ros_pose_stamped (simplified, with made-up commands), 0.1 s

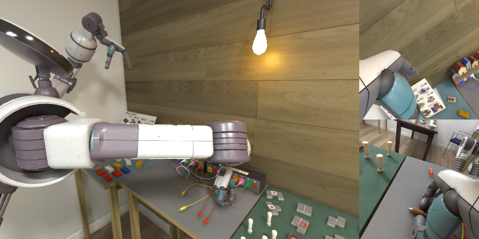R 664 -426 -2, -2 -27 -96, -99 11 -1, 7, tips 24 39 133, 26 79 135, 9 54 93. L 543 251 647, 0 0 -100, -100 0 0, 119, tips 21 14 152, 30 -130 154, 6 -130 154. Base. Camera -18 -770 570, 71 67 -22, 69 -73 -2
right_pose: {position: {x: 0.6639, y: -0.4259, z: -0.0019}, orientation: {x: 0.662, y: -0.737, z: 0.095, w: 0.101}}
right_gripper: {position: 0.0072}
right_thumb: {thumb_x: 0.0244, thumb_y: 0.0386, thumb_z: 0.1325}
right_index: {index_x: 0.0262, index_y: 0.0785, index_z: 0.1349}
right_middle: {middle_x: 0.0089, middle_y: 0.0539, middle_z: 0.0928}
left_pose: {position: {x: 0.5430, y: 0.2514, z: 0.6466}, orientation: {x: -0.707, y: 0.707, z: -0.001, w: 0.000}}
left_gripper: {position: 0.1190}
left_thumb: {thumb_x: 0.0215, thumb_y: 0.0137, thumb_z: 0.1519}
left_index: {index_x: 0.0299, index_y: -0.1296, index_z: 0.1536}
left_middle: {middle_x: 0.0058, middle_y: -0.1301, middle_z: 0.1545}
base: {forward: 0.0000, left: 0.0000, turn_left: 0.000}

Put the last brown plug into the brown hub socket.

right_pose: {position: {x: 0.6636, y: -0.4266, z: -0.0037}, orientation: {x: 0.661, y: -0.737, z: 0.095, w: 0.101}}
right_gripper: {position: 0.0026}
right_thumb: {thumb_x: 0.0244, thumb_y: 0.0426, thumb_z: 0.1335}
right_index: {index_x: 0.0272, index_y: 0.0745, index_z: 0.1359}
right_middle: {middle_x: 0.0089, middle_y: 0.0544, middle_z: 0.0924}
left_pose: {position: {x: 0.5433, y: 0.2512, z: 0.6467}, orientation: {x: -0.707, y: 0.707, z: -0.001, w: 0.000}}
